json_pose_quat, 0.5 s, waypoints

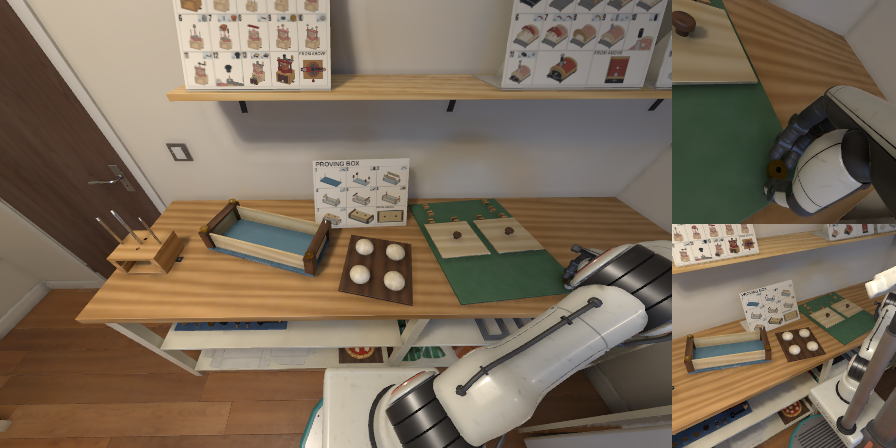R 462 -685 912, 0 0 -100, 72 -69 0, 23, tips 22 39 177, 34 84 178, 9 84 178, -14 57 94, -30 55 84. Base. Head 0 44. Camera 22 154 1615, 72 0 -69, 0 -100 0
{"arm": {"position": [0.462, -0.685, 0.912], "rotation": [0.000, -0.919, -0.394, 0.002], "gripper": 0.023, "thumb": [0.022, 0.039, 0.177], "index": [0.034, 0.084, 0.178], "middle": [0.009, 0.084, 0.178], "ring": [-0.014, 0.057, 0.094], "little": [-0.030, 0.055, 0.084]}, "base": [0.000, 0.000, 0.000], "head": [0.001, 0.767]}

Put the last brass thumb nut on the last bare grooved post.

{"arm": {"position": [0.462, -0.686, 0.912], "rotation": [-0.003, -0.919, -0.394, 0.001], "gripper": 0.006, "thumb": [0.023, 0.060, 0.172], "index": [0.032, 0.076, 0.176], "middle": [0.009, 0.076, 0.175], "ring": [-0.014, 0.057, 0.089], "little": [-0.029, 0.057, 0.079]}}
